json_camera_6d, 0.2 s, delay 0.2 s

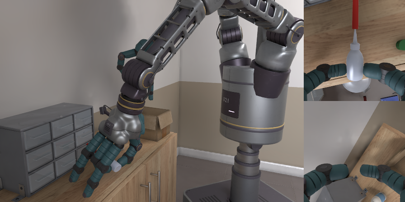R -134 -125 1217, -70 63 35, 72 61 33, 23, tips 0 -27 208, 37 161 210, 0 24 211, -37 164 207. L -133 234 814, -27 90 35, 62 -12 78, 31, tips 0 32 208, 37 -130 229, 0 -27 210, -37 -131 229. Camera 442, 0 -98 -21
{"right": {"position": [-0.134, -0.125, 1.217], "rotation": [0.008, -0.481, 0.877, 0.718, 0.613, 0.330], "gripper": 0.023, "thumb": [0.000, -0.027, 0.208], "index": [0.037, 0.161, 0.210], "middle": [0.000, 0.024, 0.211], "ring": [-0.037, 0.164, 0.207]}, "left": {"position": [-0.133, 0.234, 0.814], "rotation": [-0.738, -0.426, 0.523, 0.618, -0.118, 0.777], "gripper": 0.031, "thumb": [0.000, 0.032, 0.208], "index": [0.037, -0.130, 0.229], "middle": [0.000, -0.027, 0.210], "ring": [-0.037, -0.131, 0.229]}}

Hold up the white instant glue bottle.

{"right": {"position": [-0.143, -0.109, 1.151], "rotation": [-0.178, -0.607, 0.774, 0.566, 0.581, 0.585], "gripper": 0.023, "thumb": [0.000, -0.028, 0.208], "index": [0.037, 0.166, 0.205], "middle": [0.000, 0.024, 0.211], "ring": [-0.037, 0.165, 0.206]}, "left": {"position": [-0.131, 0.206, 0.842], "rotation": [-0.641, -0.605, 0.472, 0.642, -0.086, 0.762], "gripper": 0.016, "thumb": [0.000, 0.029, 0.206], "index": [0.037, -0.130, 0.230], "middle": [0.000, -0.023, 0.208], "ring": [-0.037, -0.131, 0.229]}}
